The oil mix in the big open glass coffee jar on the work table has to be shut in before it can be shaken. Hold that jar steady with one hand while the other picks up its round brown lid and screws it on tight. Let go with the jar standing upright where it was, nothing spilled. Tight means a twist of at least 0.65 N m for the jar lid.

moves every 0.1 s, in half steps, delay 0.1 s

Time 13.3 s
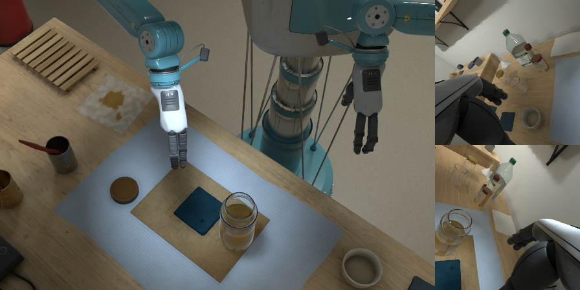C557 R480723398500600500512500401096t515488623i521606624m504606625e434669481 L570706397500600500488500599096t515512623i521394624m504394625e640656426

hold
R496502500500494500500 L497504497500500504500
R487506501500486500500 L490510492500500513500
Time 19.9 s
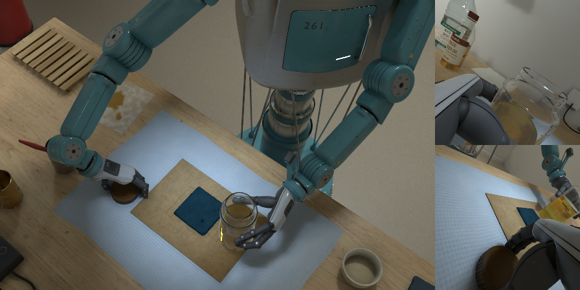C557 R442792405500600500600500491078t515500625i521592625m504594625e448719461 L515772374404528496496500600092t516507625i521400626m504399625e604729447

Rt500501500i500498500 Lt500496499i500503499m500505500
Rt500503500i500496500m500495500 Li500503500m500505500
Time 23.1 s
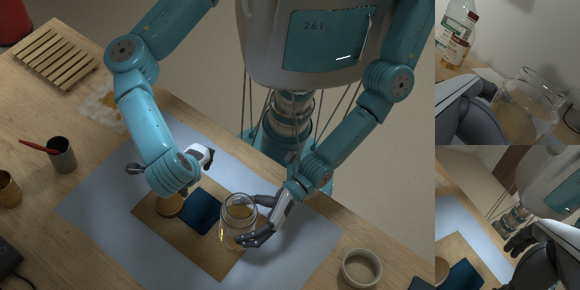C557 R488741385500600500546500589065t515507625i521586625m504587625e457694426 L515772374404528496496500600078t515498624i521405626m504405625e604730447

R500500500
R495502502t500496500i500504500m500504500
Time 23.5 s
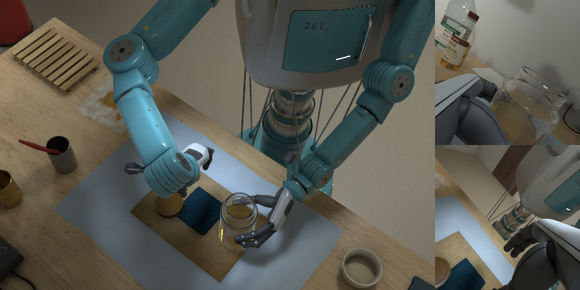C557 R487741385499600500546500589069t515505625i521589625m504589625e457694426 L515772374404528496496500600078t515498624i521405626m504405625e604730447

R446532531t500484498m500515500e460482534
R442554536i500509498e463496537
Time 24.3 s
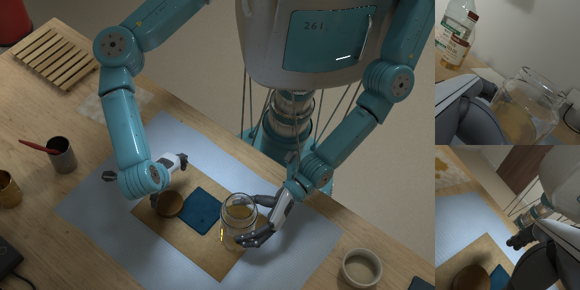C557 R472767395500600500546500589096t515487623i521601626m504606625e449697435 L515772374404528496496500600078t515498624i521405626m504405625e604729447

R500518500
hold
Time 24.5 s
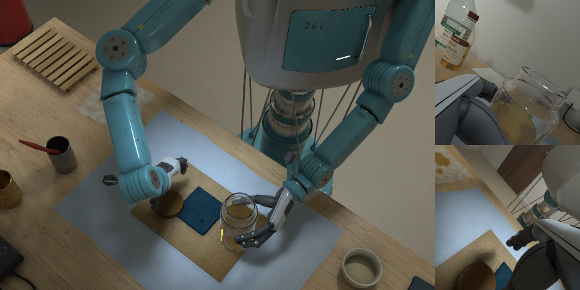C557 R471771395500600500546500589096t515487623i521601626m504606625e450699435 L515772374404528496496500600078t515498624i521405626m504405625e604730447

R500500500
R500500500
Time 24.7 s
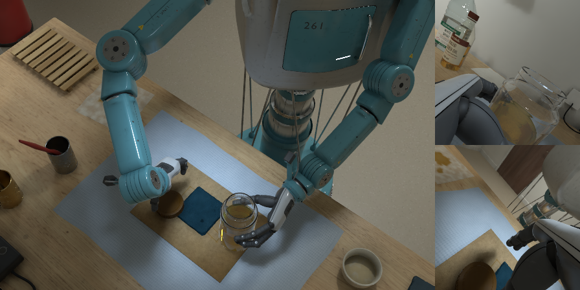C557 R472771395500600500546500589096t515487623i521601626m504606625e450699435 L515772374404528496496500600078t515498624i521405626m504405625e604730447

R500506500t500508502i500499500m500496500
R496520500497500497500i500498500m500495500
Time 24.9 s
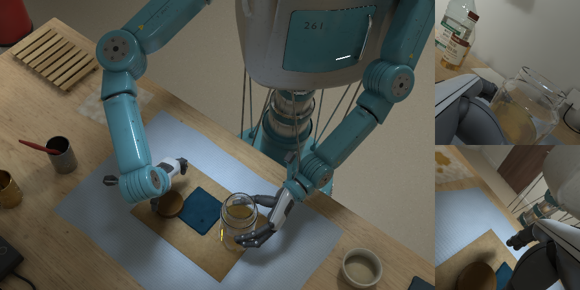C557 R472771395500600500546500589096t515487623i521601626m504606625e450699435 L515772374404528496496500600078t515498624i521405626m504405625e604729447

R495536502496500492500m500495500
R495548502495500490500m500495500
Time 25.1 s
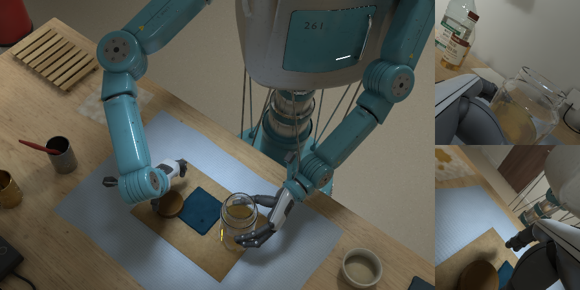C557 R471774395502600499546501589091t515494624i521596627m504602625e450700435 L515772374404528496496500600078t515498624i521405626m504405625e604729447

R498554499493500491500t500501500
R501556498494500493500m500498500
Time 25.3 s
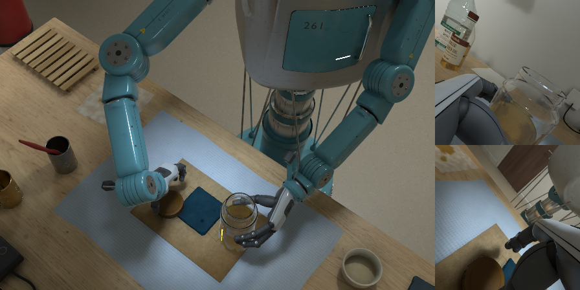C557 R471779395505600497546500589088t515495625i521595627m504600625e451702435 L515772374404528496496500600078t515498624i521405626m504405625e604729447

R503554499495500496500t500502500i500506498
R503540499t500499500i500508498
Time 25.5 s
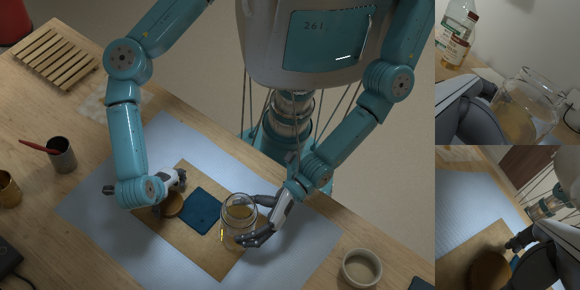C557 R471785395508600495546501589087t515495625i521595627m504599625e453705435 L515772374404528496496500600078t515498624i521405626m504405625e604729447

R503524499t500499500i500504498
R501510498500500500500
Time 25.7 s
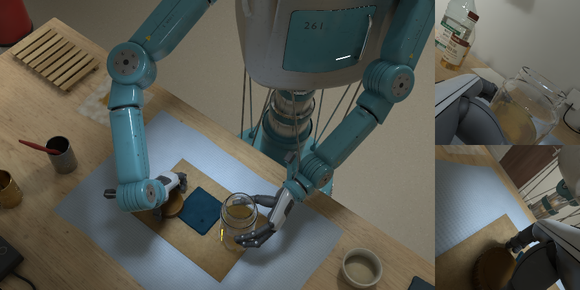C557 R471789395508599494546502589089t515495625i521599626m504599625e455707435 L515772374404528496496500600078t515498624i521405626m504405625e604730447

Ri500499499
Rt500506501i500499501m500498500
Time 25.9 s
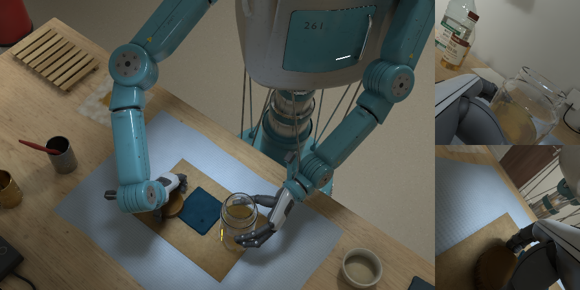C557 R471790395508599494546501589089t515495625i521599626m504599625e456708434 L515772374404528496496500600078t515498624i521405626m504405625e604730447

R500498500t500501500i501500500m500499500
Rt500502500i500495500m500496500
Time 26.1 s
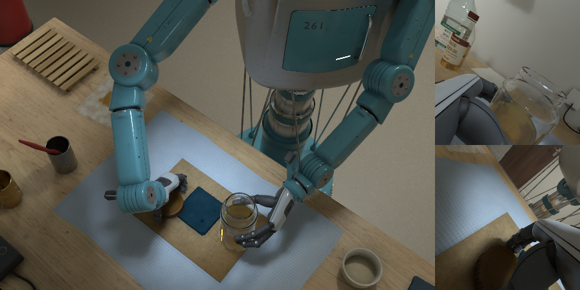C557 R471790395508599494546502589087t515497625i521600626m504598625e456708434 L515772374404528496496500600078t515498624i521405626m504405625e604729447

Rt500505499i500492499m500492500
Rt500510500m500490500
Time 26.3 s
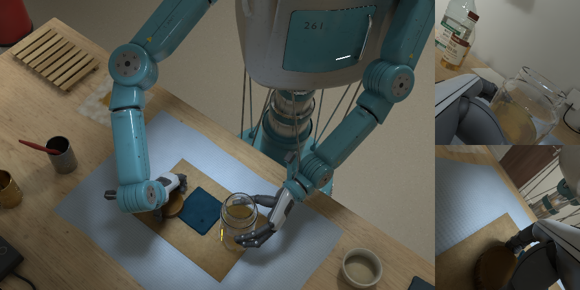C557 R471790395508599494546502589083t515497625i521595627m504596625e456708434 L515772374404528496496500600078t515498624i521405626m504405625e604729447

Ri500493499m500495500
Rt500503500i500496500m500496500
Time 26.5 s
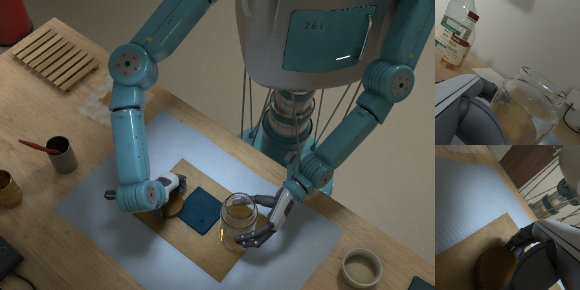C557 R471790395508599494546502589072t515504625i521591625m504589625e456708434 L515772374404528496496500600078t515498624i521405626m504405625e604729447

Ri500498500m500499500
Rt501515500i500491501m500494500
Rt502529497i500483500m500490499
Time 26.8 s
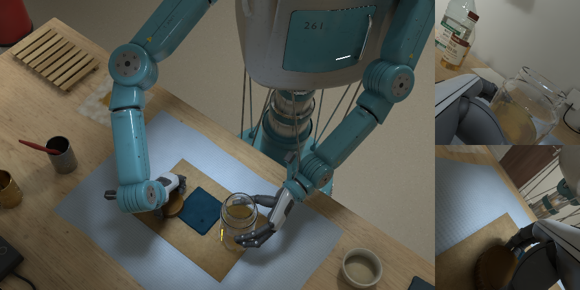C557 R471790395508599494546502589070t515504625i521589625m504589625e456708434 L515772374404528496496500600078t515498624i521405626m504405625e604729447

R500492500t502532496i500480499m500489498
R502470501500498500500t501530496m500489498
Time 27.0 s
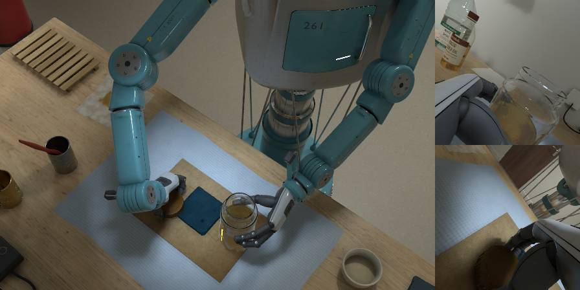C557 R471790395508599494546502589067t515506625i521588626m504588625e456708434 L515772374404528496496500600078t515498624i521405626m504405625e604729447

R503444499500494500500t501525497i499482499e475468504
R503416497501490503500t500521498i499485499m500491499e471456502
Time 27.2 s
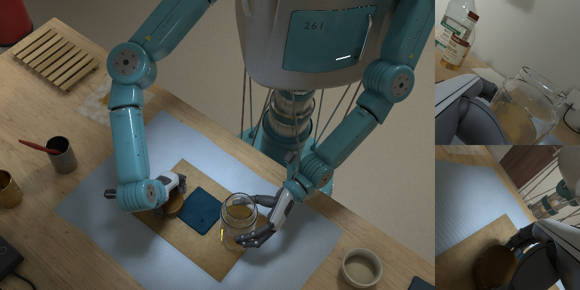C557 R472787395508599494546502589066t516507625i522588626m504588625e454707435 L515772374404528496496500600078t515498624i521405626m504405625e604730447

R508400496503486503500t500518499i499488500m500492500e476454502
R515392495501486503500t500515499i499490499m501494499
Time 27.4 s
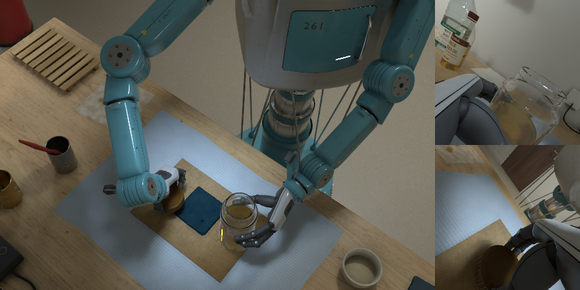C557 R472779394507600494543502590066t516506625i521588626m504587625e451702436 L515772374404528496496500600078t515498624i521405626m504405625e605730447

R521392490501486503500t500513500i500492500m501495500
R526396488503486503500t500512500i500493500
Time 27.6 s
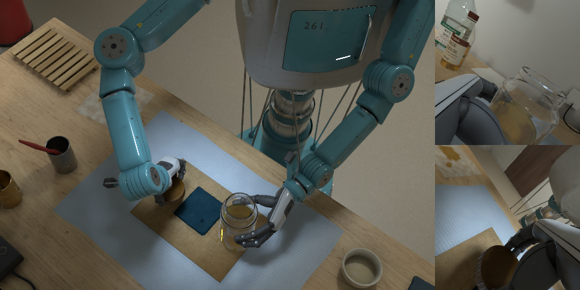C557 R473767394507600495538502593067t515506625i521588626m504587625e449697436 L515772374404528496496500600078t515498624i521405626m504405625e604730447

R533400485503486503500t500510500i500494500m500496500
R544404478503484503500t500511500e519464465
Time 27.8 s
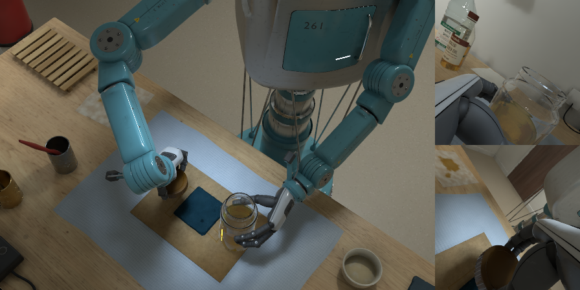C557 R476756393505600496533502594067t515505625i521588625m504587625e448694435 L515772374404528496496500600078t515498624i521405626m504405625e604730447

R556410474503484503500t500512500i499493500m500495499e530452453
R569424468503486503500e543448446
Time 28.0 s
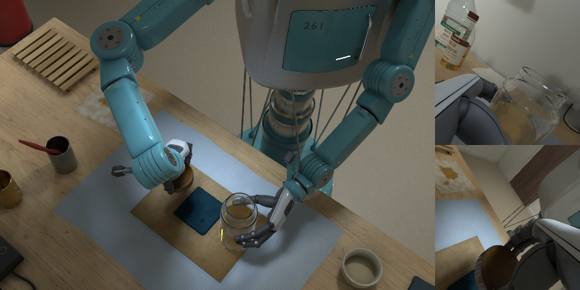C557 R480746391504600497527502596068t515505625i521588625m504587626e450690431 L515772374404528496496500600078t515498624i521405626m504405625e605730447

R580442463503486503500e558452440
R590468458501486503500e572456437
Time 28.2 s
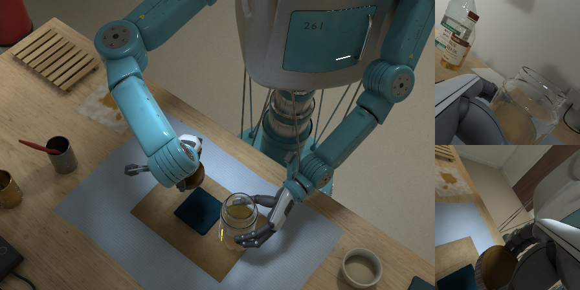C557 R487737387503600498522501598068t515505625i521588625m504587625e454685426 L515772374404528496496500600078t515498624i521405626m504405625e604729447

R595494456501486503500e587464438
R592522457501486503500e598486442
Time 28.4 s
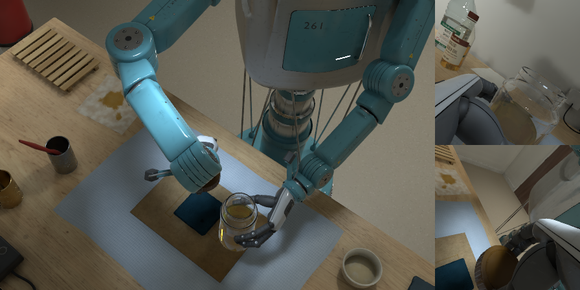C557 R496733383502600499517501599068t515505625i521588625m504587625e462680419 L515772374404528496496500600078t515498624i521405626m504405625e605730447

R582542462501486503500e594510458
R556548474499490502500e572522471
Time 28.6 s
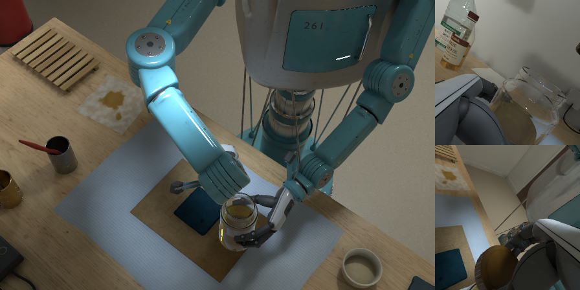C557 R506735378501600500512500599068t515505625i521588625m504587625e472678412 L515772374404528496496500600078t515498624i521405626m504405625e604729447

R533538485
R513520494
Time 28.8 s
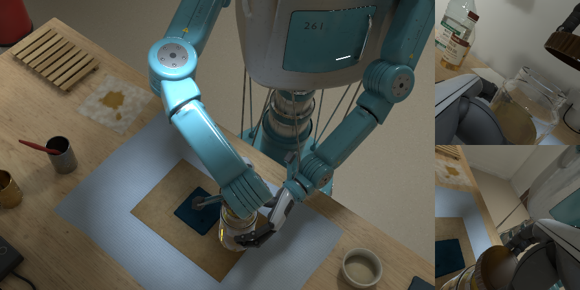C557 R513740375500600500508500600068t515505625i521588625m504587625e480680409 L515772374404528496496500600078t515498624i521405626m504405625e604730447

hold
hold
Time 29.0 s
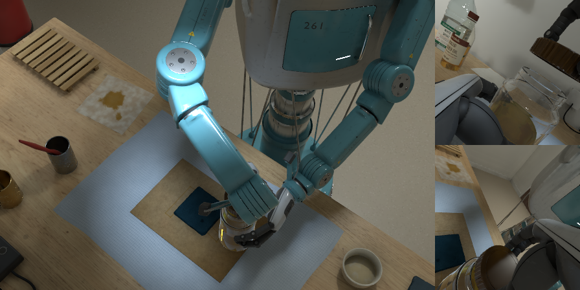C557 R514742374500600500507500600068t515505625i521588625m504587625e483682408 L515772374404528496496500600078t515498624i521405626m504405625e604729447

Rt500513500
R500504500t500523498i500487500m500492499
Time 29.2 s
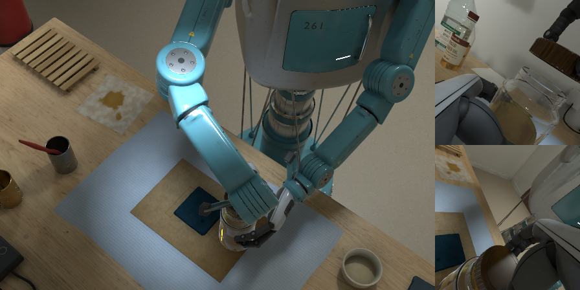C557 R514742374500600500507500600068t515505625i521588625m504587625e483682408 L515772374404528496496500600078t515498624i521405626m504405625e604729447

R498510499t501530496i499482499m500490499
R498512499
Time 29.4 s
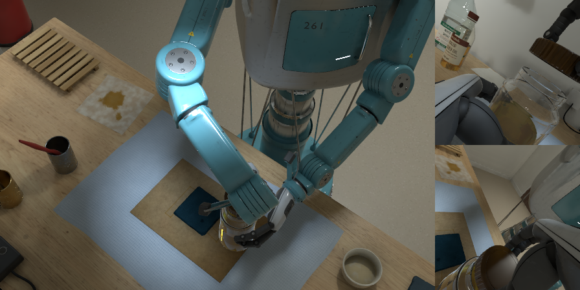C557 R514743374500600500507500600067t515506625i521588625m504587625e483682408 L515772374404528496496500600078t515498624i521405626m504405625e604729447

R500512500i499482499m501488499
R500512500t501526497m501489499
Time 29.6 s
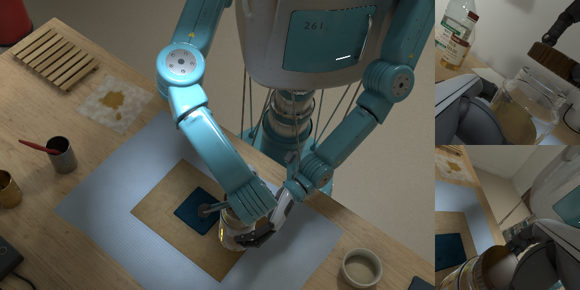C557 R514744374500600500507500600066t515507625i521588625m504587625e483683408 L515772374404528496496500600078t515498624i521405626m504405625e604729447

R501512498t501524498i500484499
R501510498t501522498i499485499m501490499
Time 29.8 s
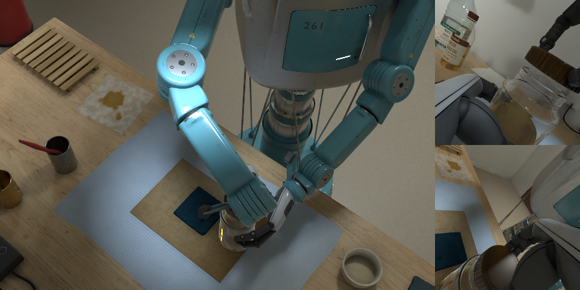C557 R514745374500600500507500600066t515507624i521588625m504587625e483683408 L515772374404528496496500600078t515498624i521405626m504405625e604729447

R500510500t501521499i499486500m501491499
R500512500500498500500i499487500
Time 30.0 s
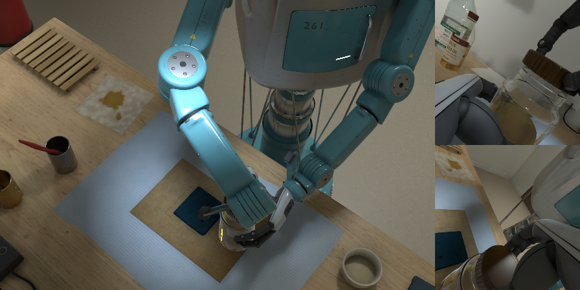C557 R514746374500600500507500600066t515506625i521588625m504587625e484684408 L515772374404528496496500600078t515498624i521405626m504405625e604729447

R500512500t501521499
R500512500t501523498i499486499m500491499
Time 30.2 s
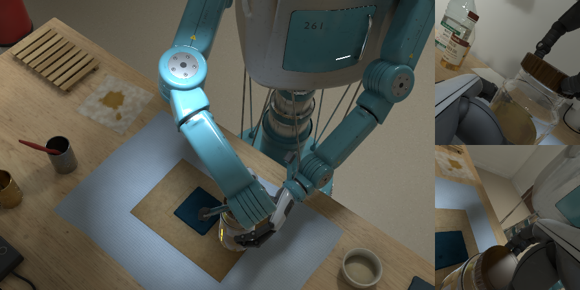C557 R514748374500600500507500600067t515506625i521588626m504587625e484684408 L515772374404528496496500600078t515498624i521405626m504405625e604729447

R500512500t501527497i499483499m500490499
R500512500t502529496m500489498
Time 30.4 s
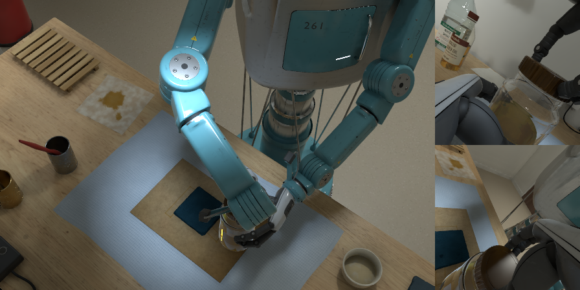C557 R514749374500600500507500600067t515506625i521588626m504587625e484685408 L515772374404528496496500600078t515498624i521405626m504405625e604729447

R500512500t502528497
R500512500t502527497
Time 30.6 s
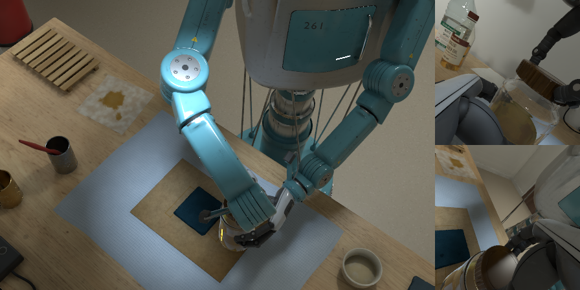C557 R514750374500600500507500600066t515506625i521587626m504587625e485686408 L515772374404528496496500600078t515498624i521405626m504405625e604729447

Rt501525497i499484499m501490499
R500506500t501524498i499485499
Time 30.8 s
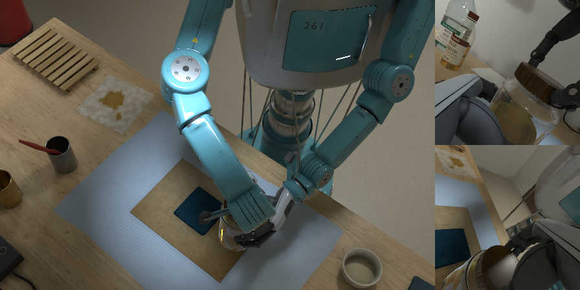C557 R514751374500600500507500600066t515506625i521587626m504587625e485686408 L515772374404528496496500600078t515498624i521405626m504405625e604729447

R500500500i499486499m501491499
R500500500
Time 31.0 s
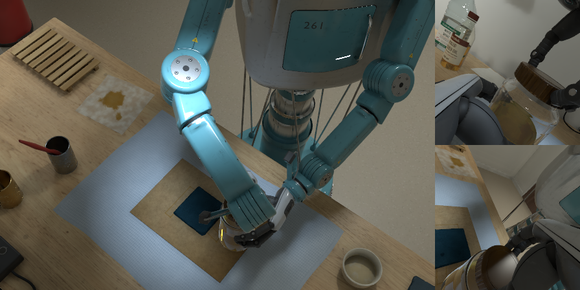C557 R514751374500600500507500600066t515506624i521587625m504587625e485686408 L515772374404528496496500600078t515498624i521405626m504405625e604729447

hold
hold
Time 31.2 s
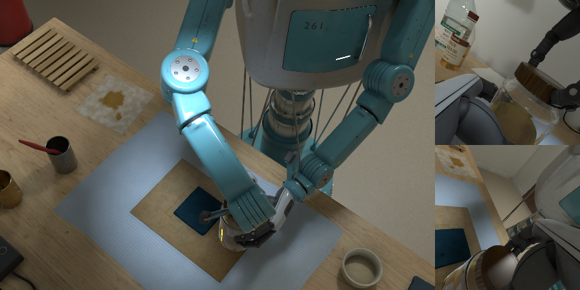C557 R514751374500600500507500600066t515506625i521587625m504587625e485686408 L515772374404528496496500600078t515498624i521405626m504405625e604729447

hold
hold
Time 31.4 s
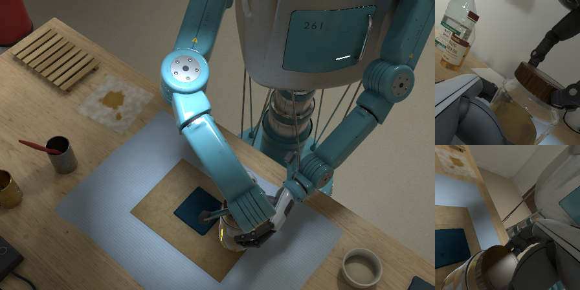C557 R514751374500600500507500600066t515506625i521587625m504587625e485686408 L515772374404528496496500600078t515498624i521405626m504405625e604729447

R500502500500512500500t502533495i499480498m500488498
R500502500500538500500t502541492i499475497m500485498
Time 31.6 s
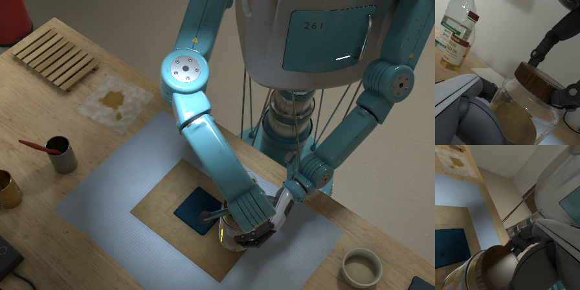C557 R514751374500600500507500600066t515506625i521587625m504587625e485686408 L515772374404528496496500600078t515498624i521405626m504405625e604729447

R499502502500566500500t503542491i499473496m500484497
R499502502500590500500
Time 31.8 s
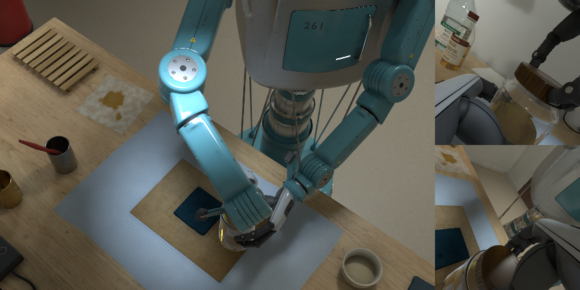C557 R514751374500600499518501598066t515506624i521587625m504587625e483687409 L515772374404528496496500600078t515498624i521405626m504405625e604729447

R500502500501602498500
R500504500501608498500
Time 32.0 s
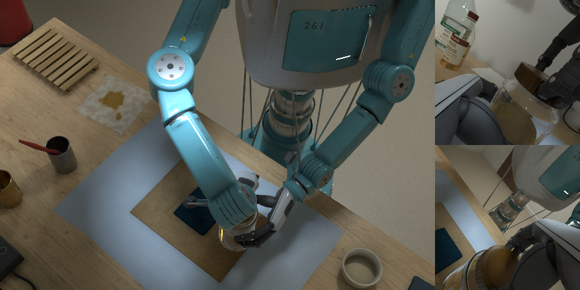C557 R514751374499600499548501588065t515507625i521587625m504587625e476688412 L515772374404528496496500600078t515498624i521405626m504405625e604729447

R499504502501608498500
R499502502501608498500
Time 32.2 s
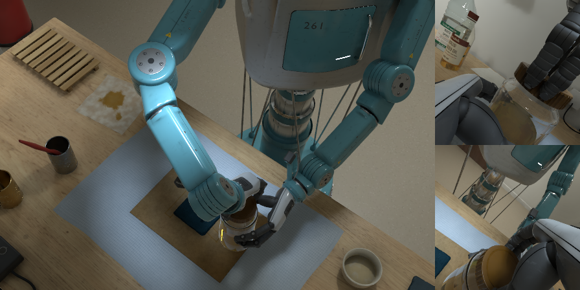C557 R514751374499600499577501563065t515507624i521587625m504587625e467689417 L515772374404528496496500600078t515498624i521405626m504405625e604729447

R499502502501608498500
R499502502501608498500
